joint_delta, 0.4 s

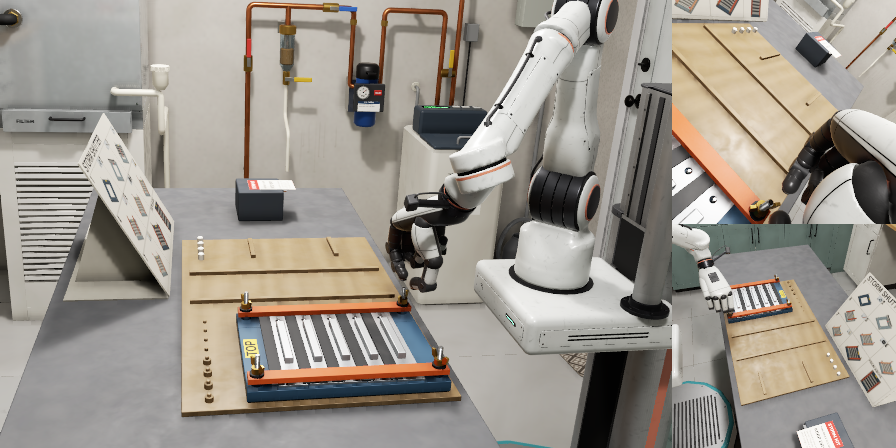R joints -43 1 127 -60 89 107, 406 145 81, 1 0 -100, 26 -96 0, 9, tips 25 45 154, 25 89 156, 9 62 105, -14 57 94, -30 56 84. Torso joints 475. Base. Camera 795 1361 645, -19 -92 -34, -98 18 5

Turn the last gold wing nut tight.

R509535496509474533496t499503500i500497500m500500500r500500500l500500500 B500500500
